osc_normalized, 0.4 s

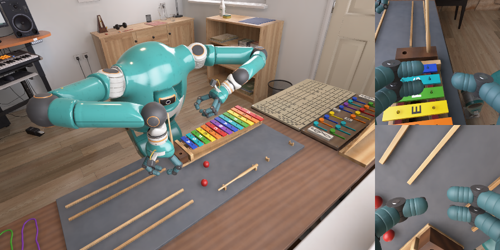R 478 -267 108, -1 -1 -100, -78 -63 1, 20, tips 0 -19 129, 12 18 130, -12 18 130. L 344 14 170, -21 -87 -45, -97 24 -1, 28, tips 0 23 129, 12 -22 131, -12 -22 130. Base. Camera 956 -511 662, -66 49 -57, 64 77 -7

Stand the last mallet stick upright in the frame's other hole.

[0.377, 0.528, -0.168, -0.003, -0.006, -0.646, 0.67, 0.000, 0.000, 0.000, 0.000, 0.000, 0.000, 0.000, 0.000, 0.000, -0.013, 0.627, 0.020, 0.686, -0.115, 0.210, 0.55, 0.000, 0.000, 0.000, 0.000, 0.000, 0.000, 0.000, 0.000, 0.000, 0.000, 0.000, 0.000]
